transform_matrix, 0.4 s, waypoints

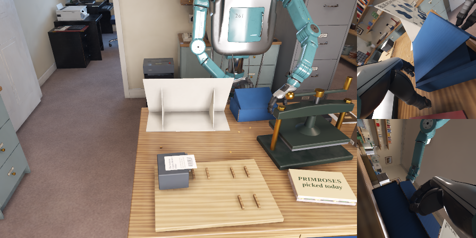R 350 1 81, 92 19 -34, 21 48 85, 6, tips 14 37 124, 22 59 126, 4 59 125. L 516 102 65, -1 3 -100, -39 92 3, 79, tips 15 0 124, 22 -94 126, 4 -94 126. Base. Camera 1692 -473 755, -85 4 -53, 5 100 -1
right matrix: -0.323 0.215 0.922 0.350 0.857 0.480 0.189 0.001 -0.402 0.850 -0.339 0.081; gripper: 0.006; thumb: 0.014 0.037 0.124; index: 0.022 0.059 0.126; middle: 0.004 0.059 0.125
left matrix: -0.921 -0.389 -0.012 0.516 -0.389 0.921 0.031 0.102 -0.001 0.034 -0.999 0.065; gripper: 0.079; thumb: 0.015 0.000 0.124; index: 0.022 -0.094 0.126; middle: 0.004 -0.094 0.126
base: 0.000 0.000 0.000

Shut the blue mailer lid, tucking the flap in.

right matrix: -0.246 0.440 0.863 0.369 0.929 0.361 0.081 0.003 -0.276 0.822 -0.498 0.116; gripper: 0.008; index: 0.021 0.060 0.126; middle: 0.004 0.061 0.126
left matrix: -0.925 -0.379 -0.012 0.514 -0.380 0.925 0.031 0.101 0.000 0.034 -0.999 0.065; index: 0.024 -0.093 0.125; middle: 0.004 -0.095 0.125
